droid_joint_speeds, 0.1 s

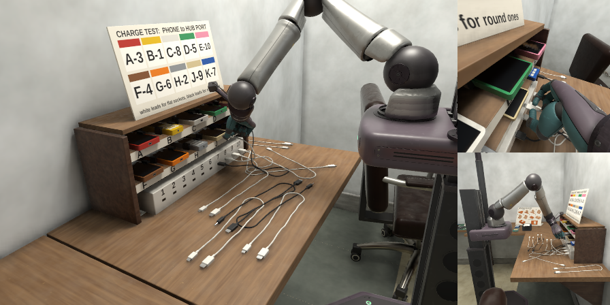R joints 27 59 51 108 78 -78 2, 563 -40 106, 47 -4 -88, -8 -100 0, 1, tips 18 35 107, 19 58 109, 6 45 62, -10 43 56, -22 41 51. Torso joints 744. Base. Camera 111 922 479, 40 -84 -37, -91 -41 -5

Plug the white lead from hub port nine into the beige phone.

[0.00, 0.00, 0.00, -0.02, 0.00, 0.00, -0.01, 1.00, 0.000, 0.000, 0.000, 0.000, 0.000, 0.000, 0.000, 0.000, 0.000, 0.000, 0.000, 0.000, 0.000, 0.000, 0.000, 0.000, 0.000, 0.000, 0.00]
